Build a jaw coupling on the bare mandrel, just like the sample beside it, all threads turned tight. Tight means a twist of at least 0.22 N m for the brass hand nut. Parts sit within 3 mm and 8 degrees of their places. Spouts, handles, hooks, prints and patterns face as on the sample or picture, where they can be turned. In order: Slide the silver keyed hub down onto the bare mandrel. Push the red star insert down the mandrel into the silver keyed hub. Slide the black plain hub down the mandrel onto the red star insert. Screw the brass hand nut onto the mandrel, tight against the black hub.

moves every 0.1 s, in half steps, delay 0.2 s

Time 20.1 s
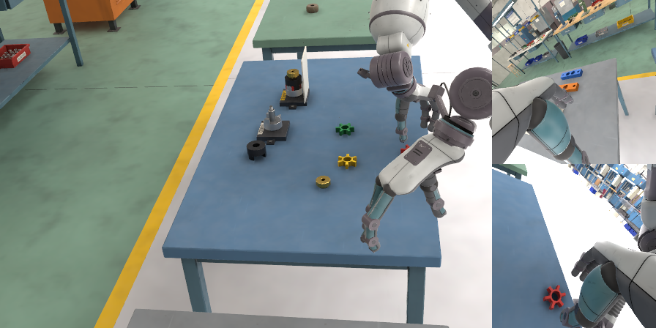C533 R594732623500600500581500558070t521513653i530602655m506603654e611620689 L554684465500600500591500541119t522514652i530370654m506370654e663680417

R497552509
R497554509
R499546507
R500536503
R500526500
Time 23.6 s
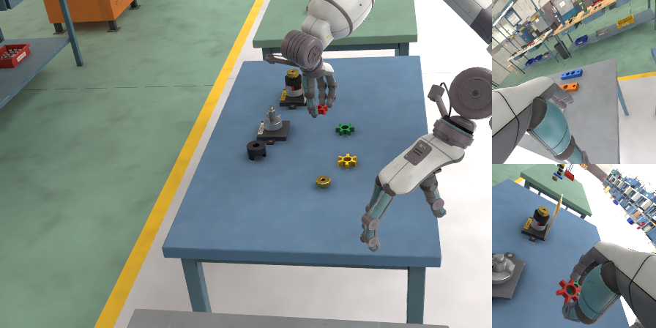C533 R528723659501600499548500588047t521524653i529591655m506590655e603626690 L554684464500600500591500541119t522514652i530370654m506370654e663680417

R405486553503482503500
R410488547501482504500
R420492542500484503500
R443502531500486503500
R466510518503490503500
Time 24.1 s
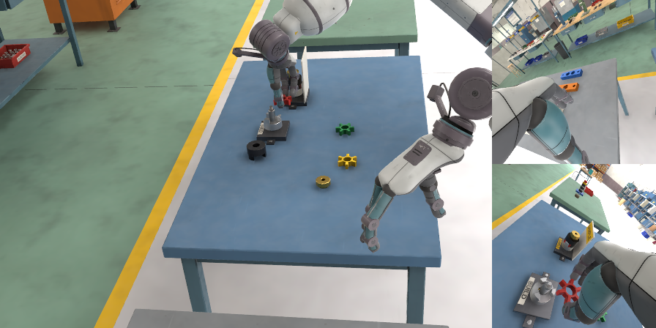C533 R504720672502600499534501594047t521524653i529591655m506590655e596630685 L554684465500600500591500541119t522514652i530370654m506370654e663680417

R485510507
hold
R500500500
hold
R500502500
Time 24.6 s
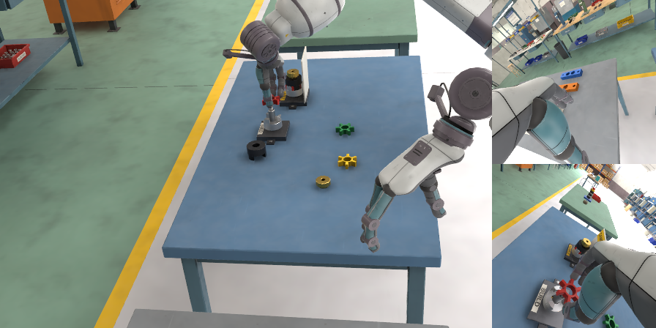C533 R500721674501600500530500596047t521524653i529591655m506590655e594631684 L554684465500600500591500541119t522514652i530370654m506370654e663680417

R497510500499502501500
R496518501500504500500
R496528501500504500500
R497534500
R500536500
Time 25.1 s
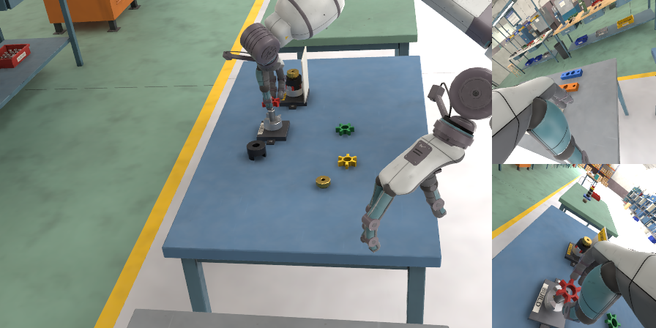C533 R499725674500600500532500595047t521524653i529591655m506590655e592633684 L554684465500600500591500541119t522514652i530370654m506370654e663680417

R500530500
R500526500
R500522500
R500514500
hold
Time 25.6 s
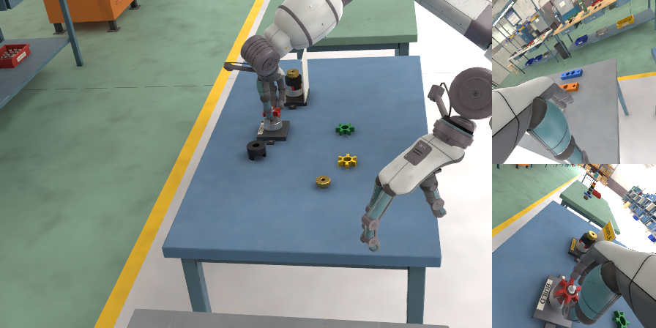C533 R499733674500600500532500595049t521522653i529593655m506590655e590636684 L554684465500600500591500541119t522514652i530370654m506370654e663680417

hold
R500500500t500502500
R500498500t500501500i500499500
R500490500t500500499i500501500
R500484500t500499500m500501500
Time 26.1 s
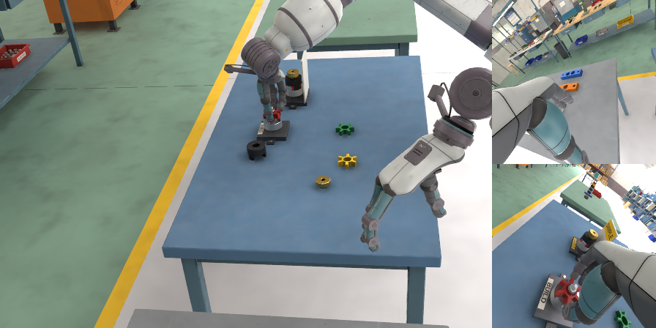C533 R499733674500600500532500595050t521521653i529593655m506590655e590636684 L554684465500600500591500541119t522514652i530370654m506370654e663680417

R500478500i500501500m500502500
R500480500t500498500i500501500
R500488500t500497500i500504500m500506500
Ri500504499m500506500
hold
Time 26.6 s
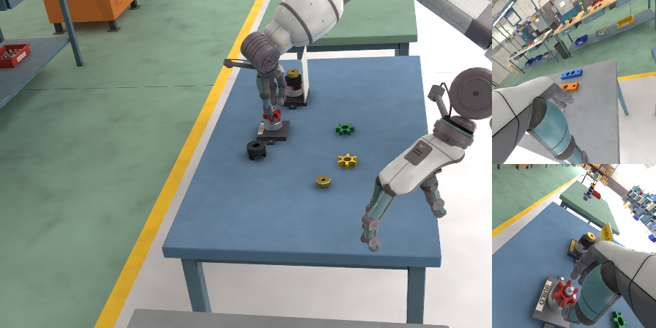C533 R499729674500600500532500595055t521519653i530595655m506593655e591634684 L554684465500600500591500541119t522514652i530370654m506370654e663680417

Rt501500500
Rt501503500i500498500m500498500
Rt501507500i500494500m500494500
R500502500t500510500i500491500m500491500
R500504500t500511500i500489500m500489500
R500504500t500510500i500489500m500489500
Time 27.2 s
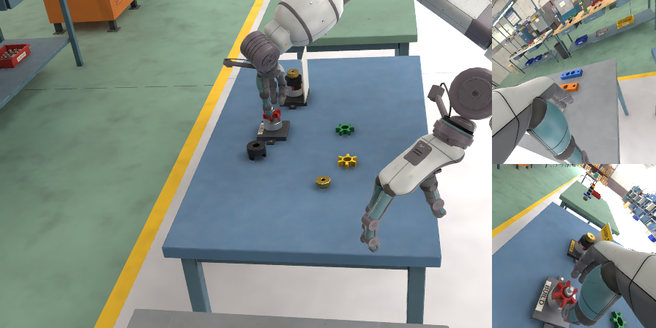C533 R499729675500600500532500595052t522522653i530594655m506594655e591634684 L554684465500600500591500541119t522514652i530370654m506370654e663680417

R500504500t500502500i500498500m500498500
R500504500t501513497i500492498m500495498
R500508500t499500500i500498500m500498500
R500510500t500499500i500501500m500499500
R500514500t501507498i500495499m500497499
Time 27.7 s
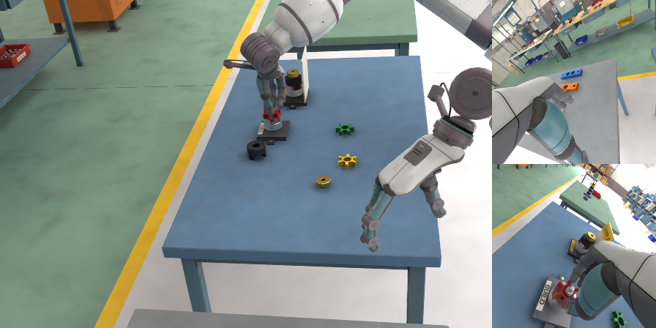C533 R499730675500600500532500595026t522536652i530582654m506583654e591635684 L554684465500600500591500541119t522514652i530370654m506370654e663680417

R500520500t502519495i500488497m500493498
R500524500t502522493i500485496m500492497
R500524500t501515496i500490498m500494499
R500528503t501510498i500493498m500498500
R500530503t501505499i500495499m500501501
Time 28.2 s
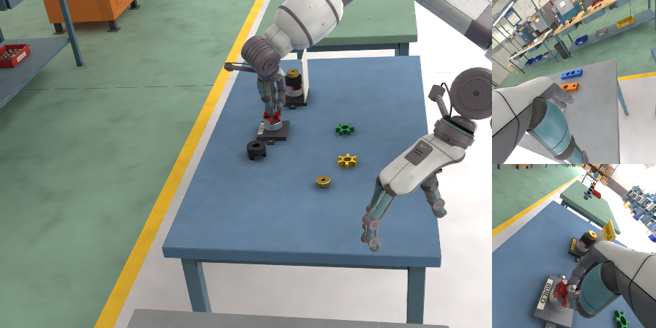C533 R499732674499600500532500595012t522544650i530577653m506575652e590635684 L554683464500600500591500541119t522514652i530370654m506370654e663680417

R499532504t500501500i500498500m500503501
R499530504t500498501i500499500m500504501
Rt501497501i500501501
Rt501496501i500502501m500503501
R497518503t501497501m500501501
